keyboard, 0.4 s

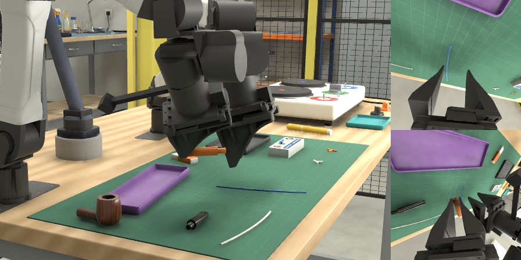R -19 229 940, 27 81 52, -6 -53 85, 15. L 74 269 1046, 28 96 -4, 24 -3 97, 51. Camera 322, 0 21 98, 100 -1 0

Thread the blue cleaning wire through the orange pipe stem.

R> a10 r13 w8 i12 e15 j4 x2
